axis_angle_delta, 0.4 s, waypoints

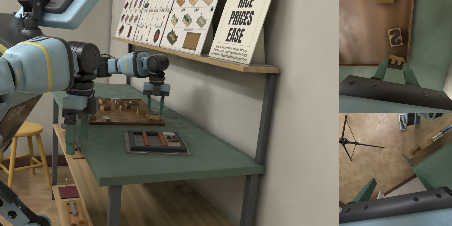R 380 -305 118, 0 0 -100, 0 100 0, 110. L 516 401 54, 1 1 -100, 100 10 1, 41. Base. Camera 625 -1198 410, -3 98 -22, 100 5 8

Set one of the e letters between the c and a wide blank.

right position: 0.0 0.0 0.0
left position: 1.7 -5.6 2.6; rotation: 0.38 0.93 0.04 0.1; gripper: 3.1
base: -0.1 0.0 0.0
